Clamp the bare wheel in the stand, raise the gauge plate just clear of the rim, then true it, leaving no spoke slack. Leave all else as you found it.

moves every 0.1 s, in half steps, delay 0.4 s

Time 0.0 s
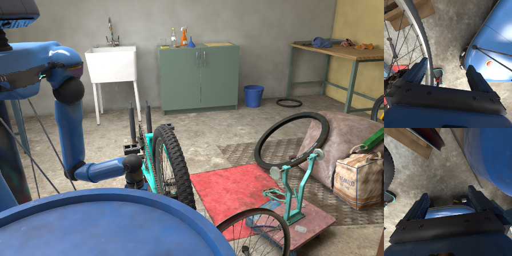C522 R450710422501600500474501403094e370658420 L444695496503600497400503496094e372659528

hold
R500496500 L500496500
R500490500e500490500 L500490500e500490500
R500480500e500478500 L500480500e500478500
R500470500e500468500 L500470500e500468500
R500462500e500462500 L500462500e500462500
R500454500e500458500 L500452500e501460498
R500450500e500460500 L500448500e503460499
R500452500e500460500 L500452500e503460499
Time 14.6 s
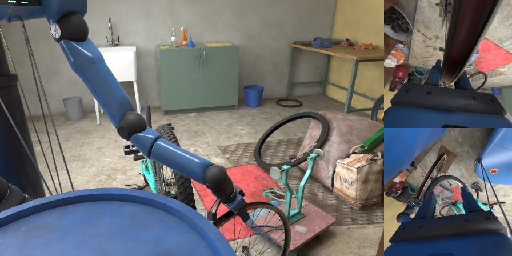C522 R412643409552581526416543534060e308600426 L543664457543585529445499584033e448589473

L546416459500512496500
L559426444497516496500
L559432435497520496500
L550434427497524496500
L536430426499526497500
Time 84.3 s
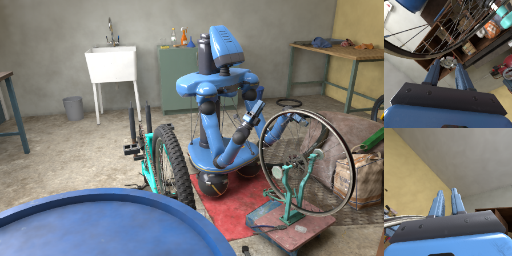C522 R594617626553417518442449437020e543727663 L658652635506495400582558502039e633724731

B447526486
B447526486
B449524487
B455521489
B464517491
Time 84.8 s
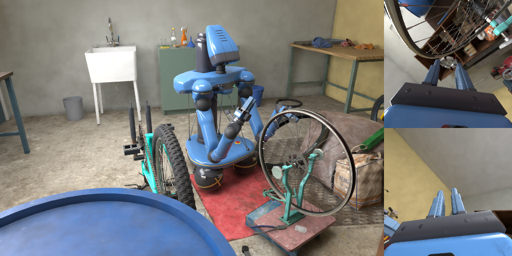C522 R583616649554417516440449439020e532727690 L647652656502494400582558499039e625724754

B474512493
B487506496
hold
hold
hold
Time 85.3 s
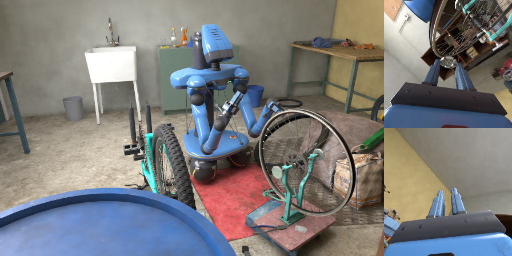C522 R572616675555418514437448442020e523727715 L636652679498494400581558495039e618724776

hold
hold
hold
R475504459508506498496 L482484467493502512500
R453508419518510496500 L462466437486504524500
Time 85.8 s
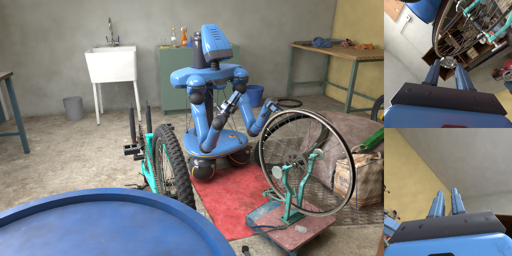C522 R571616676555417514437449442020e523727716 L635652680498494400581558495039e618724776

R467524406525504496500 L450462429484506528500
R499538410529494498500 L448462432484506528500
R535550425530488500500 L445462435484508528500
R560560442531484501500 L438462438484510528500
R570568452530484503500 L434462442484510528500
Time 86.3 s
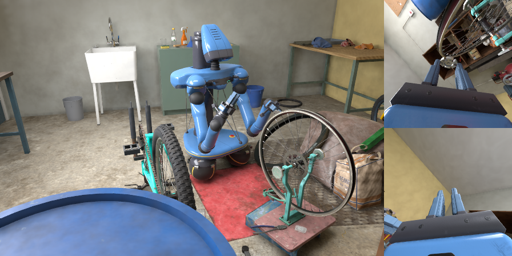C522 R565617665554416504434455440016e520726714 L629646672496487401574566489039e615720770

R563568457528486504500 L428464444484510528500
R536544472517492503500 L424466448484512528500
R513516489 L420468455485514526500
L417468460486514524500
L423474466488514521500
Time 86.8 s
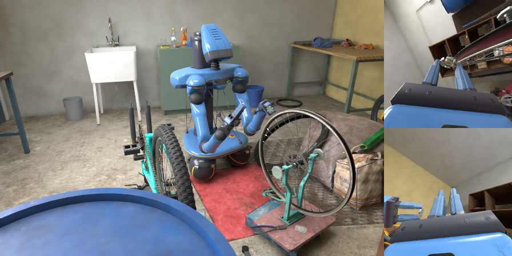C522 R578633648556418488443473422016e524727717 L613635654494471404552581472039e606713760

L452486480493510512500
L483496493
hold
L501504498
hold
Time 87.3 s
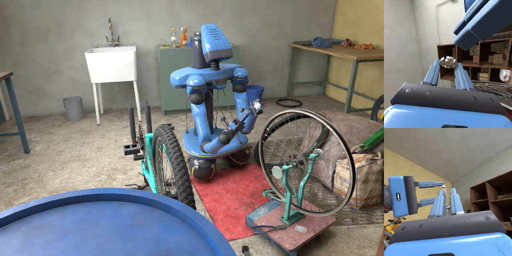C522 R581636646556419485445477420016e524727717 L592626643490457410529585456039e596707753

hold
R498504499
R497504498 L500504496
hold
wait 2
R514484492500498500500
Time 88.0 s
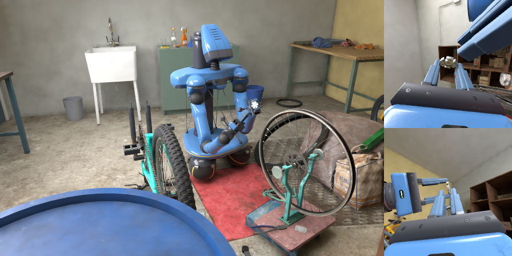C522 R581636646557419485445476420016e524727717 L591626643490457410528585456039e596707753

R526468487498496499500
R526466490
R521472491
R513482493
R506492497
R504500497
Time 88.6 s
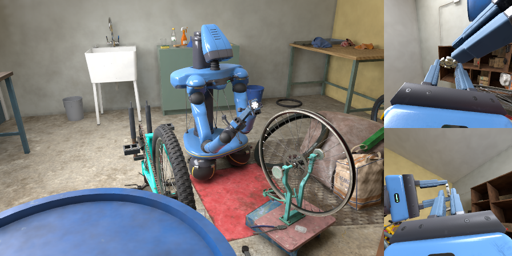C522 R584631645556418487446476419016e527724713 L591626643490457410528585456039e596707753

hold
R499504497500500500484
hold
hold
hold
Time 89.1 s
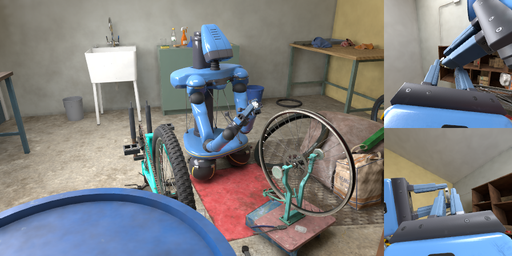C522 R587627644556419487446476419016e529722711 L591626643490457410528585456039e596707753

hold
R499502497
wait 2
L498502499502500501515
L499504497502500501509
hold
L501504498500500500500
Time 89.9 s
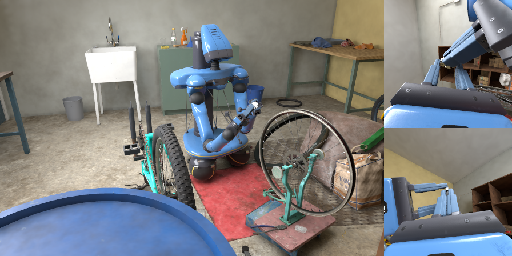C522 R587627644557419487447476419005e529722711 L591626643490457410528585456039e596707753

R496512500 L501508510
R485526503 L503518531
R478540490498502508500 L514498540497496498495
R483548465494506519500 L528448536490492494500
R494556453489506528500 L536412534486488492500
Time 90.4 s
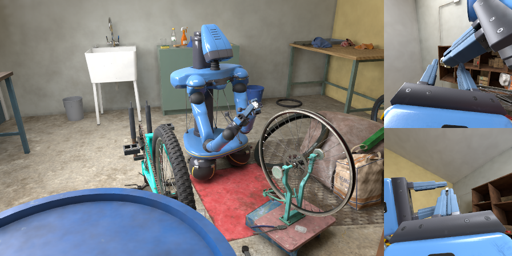C522 R586628644557419487446476419005e528723711 L591626644490457410528585456048e596707754

R504564456490502534500 L537406537485486489500
R511570463494500536500 L536408543486486488500
R519572470494496536500 L534408546486484488500
R526576478497492535500 L529410551487482486500
R529580482499492534500 L525416558490480481500
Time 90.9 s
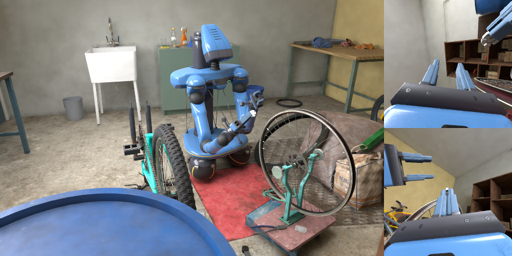C522 R584641636571430490450460423005e523722709 L599611655494449414537579451043e599706753

R529580489501490535500 L515434554497478480500
R529582493504488534500 L503460543505476478500
R527584497505486532500 L489494524515478477500
R524582502505484532500 L478530502523482479500
R520582504505484532500 L470558483529488482500
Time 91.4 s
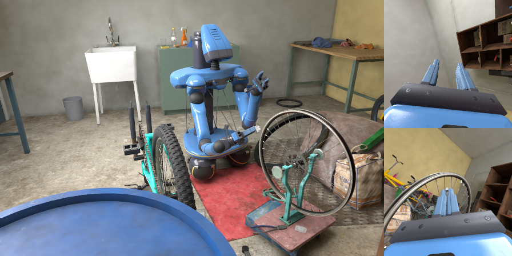C522 R591662631590457498472445422005e521719704 L606588670501442419558567453043e603697747

R518582508506484531500 L464576471532492484500
R517580511508484532500 L459588466534494484500
R510578515508484532500 L458598465534496484500
R505578516509484530500 L458604468533498486500
R502576517511484529500 L458606468535500487500
